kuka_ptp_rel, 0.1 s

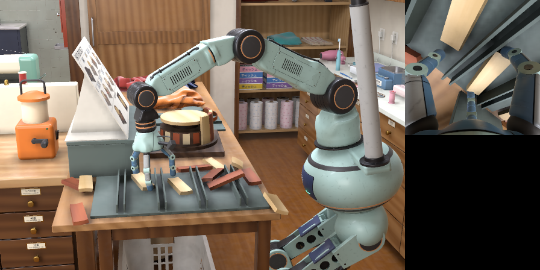R joints -21 46 61 -4 68 0, 555 220 27, -9 -3 -100, 92 38 -9, 117, tips 0 -64 149, 60 29 147, -62 31 147. Torso joints 180. Base. Camera 464 1737 633, -4 -95 -30, -100 4 0

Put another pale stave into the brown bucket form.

PTP_REL {A1 -0.03, A2 -0.31, A3 -0.11, A4 0.01, A5 0.41, A6 0.00}
GRIP(101.9)
